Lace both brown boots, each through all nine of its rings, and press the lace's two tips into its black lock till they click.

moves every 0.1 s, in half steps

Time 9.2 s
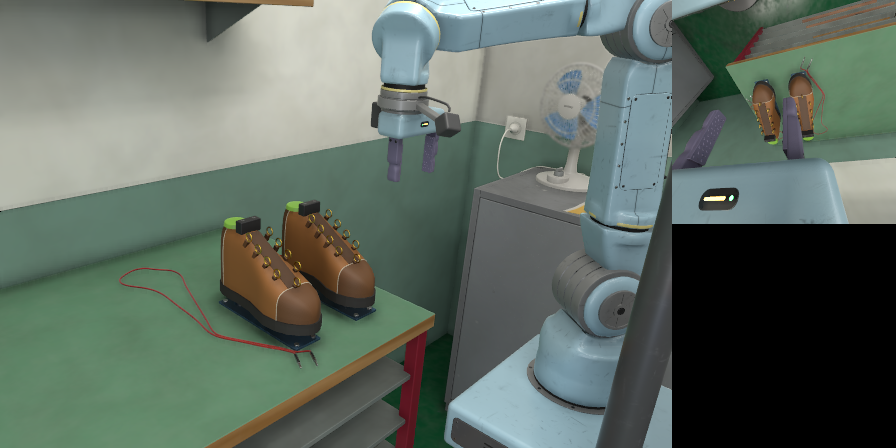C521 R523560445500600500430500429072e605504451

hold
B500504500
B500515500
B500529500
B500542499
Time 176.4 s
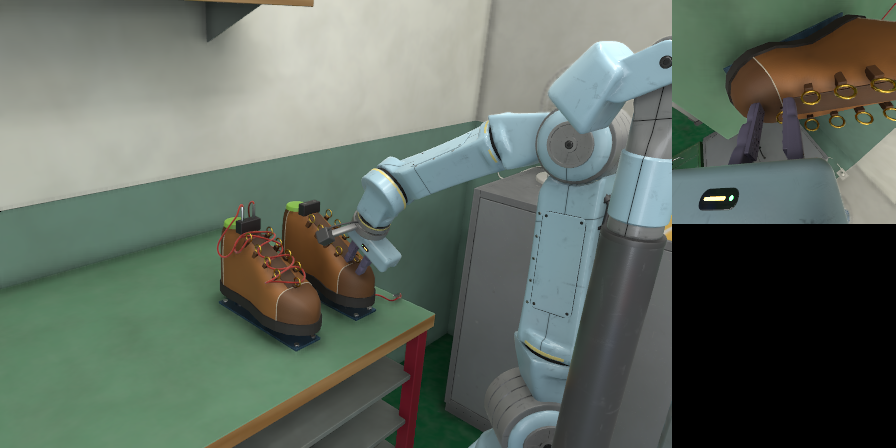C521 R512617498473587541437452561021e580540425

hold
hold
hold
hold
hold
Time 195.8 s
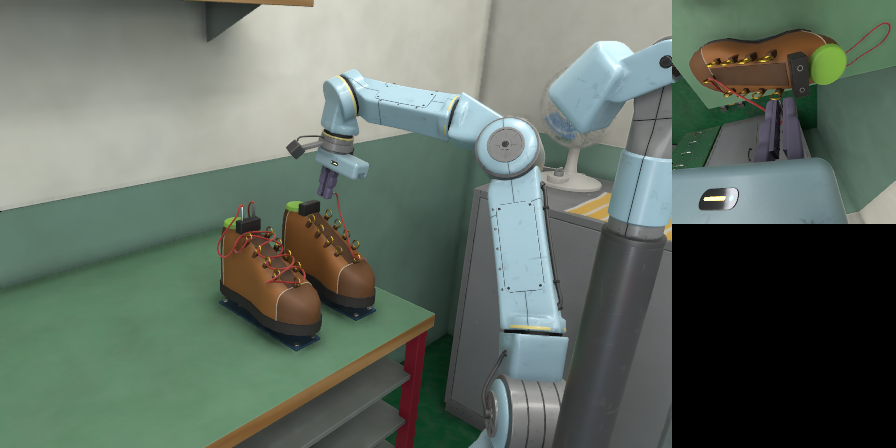C521 R497592522485599502427487568005e570557475

R479500533497504472500e418544540
R485512516498502482500e449530523
R494512506500500492500e477514512
R499506501500500497500e493504504
Re499500501
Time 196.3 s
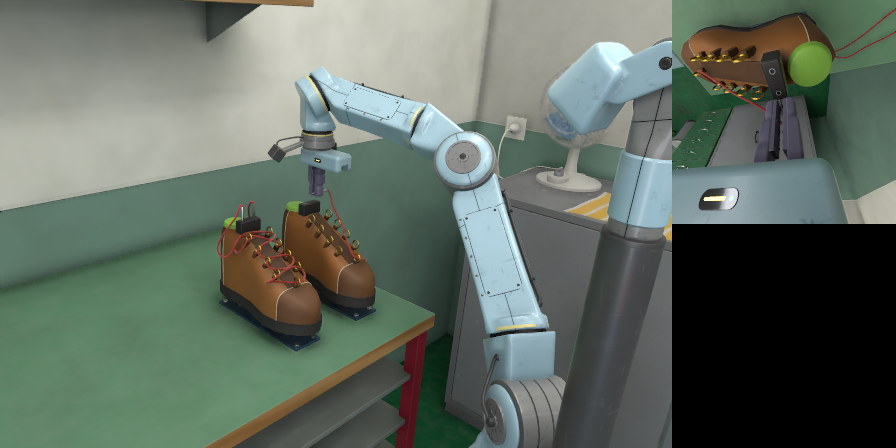C521 R494594527500600500428500570005e558564481

hold
hold
R494504492
R487508482
R487510482
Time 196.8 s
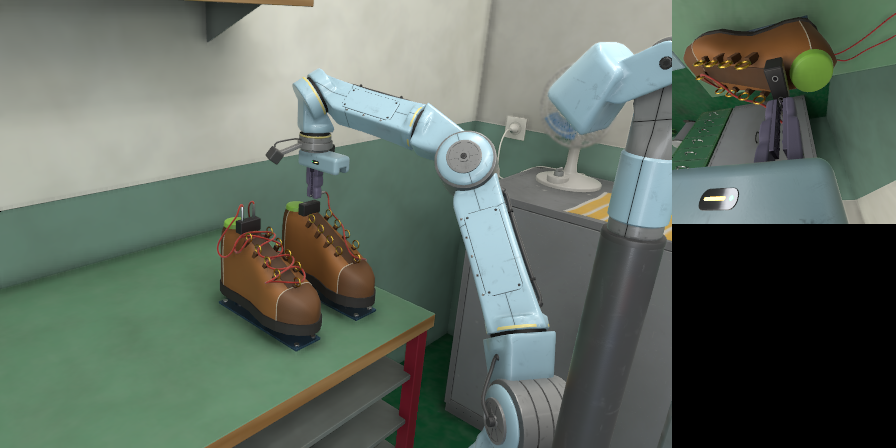C521 R492595525500600500428500569005e558564481

R490510487
R496506496
hold
hold
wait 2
R500500500501502499510
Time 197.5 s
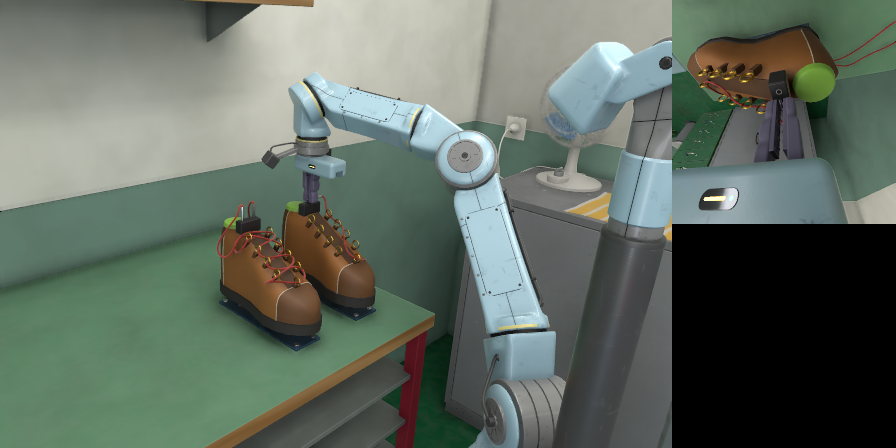C521 R491596523500600500428500569005e558564481

R500500500501502499507
R499500499500500500500
hold
R501500504
R506500511
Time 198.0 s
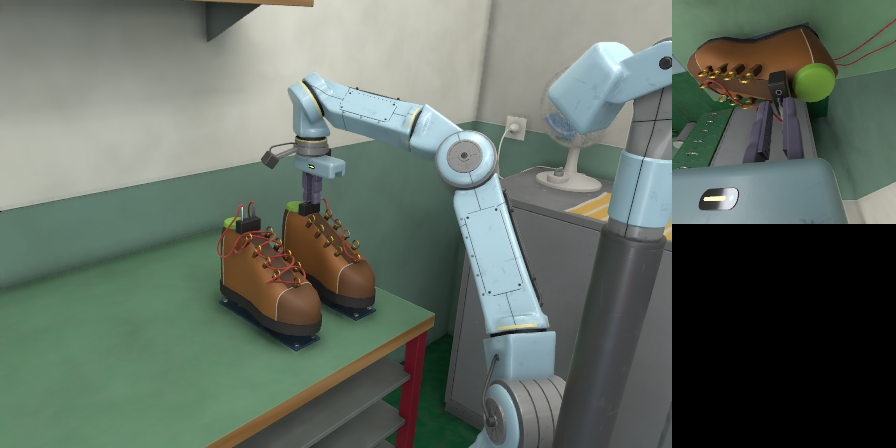C521 R491596524500600500428500570013e558564481

R513502518
R521500524
R520500520499502499500
R511500508
R504502501
